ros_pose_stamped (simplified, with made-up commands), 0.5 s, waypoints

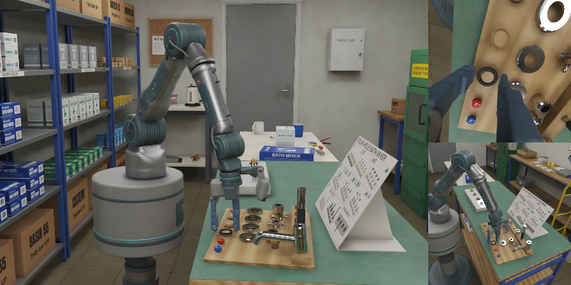R 371 -348 36, 8 0 -100, 100 -5 8, 48. Base. Camera 395 -1672 528, -6 98 -17, 100 6 0
pose: {position: {x: 0.3714, y: -0.3476, z: 0.0364}, orientation: {x: 0.724, y: 0.689, z: 0.026, w: 0.028}}
gripper: {position: 0.0478}
base: {forward: 0.0000, left: 0.0000, turn_left: 0.000}

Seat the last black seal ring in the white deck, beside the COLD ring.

pose: {position: {x: 0.3673, y: -0.3471, z: 0.0232}, orientation: {x: 0.724, y: 0.689, z: 0.027, w: 0.030}}
base: {forward: 0.0002, left: 0.0001, turn_left: 0.000}
